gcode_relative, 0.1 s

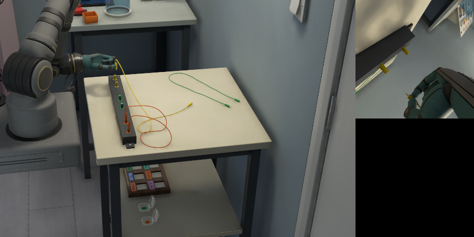R 326 309 104, 86 -51 0, 51 86 0, 0, tips 15 31 90, 16 45 91, 6 37 53. Base. Camera 131 -1402 965, 19 83 -52, 98 -21 3

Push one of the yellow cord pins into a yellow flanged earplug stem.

G91 G1 X0.0 Y0.0 Z0.0 A0.0 B0.0 C0.0 S0.5
